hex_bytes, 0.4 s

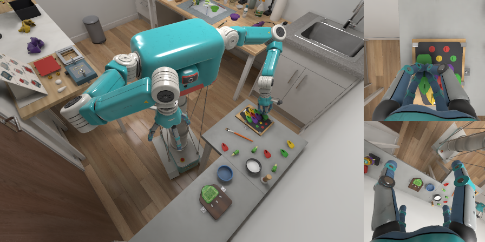R -39 526 310, 0 100 0, 89 0 46, 126, tips 0 -73 123, 72 0 123, 0 72 123, -72 0 123. L 530 896 658, 26 91 -31, -11 -29 -95, 4, tips 0 8 122, 6 0 123, 0 -10 124, -9 0 124. Base. Camera 965, 1 83 55, 100 -1 0

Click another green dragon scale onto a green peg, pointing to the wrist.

8008008008008008000008008008008008008008008008008008008007ED7F081F8057F080CFFF800800800800800800800800800800800800800800800
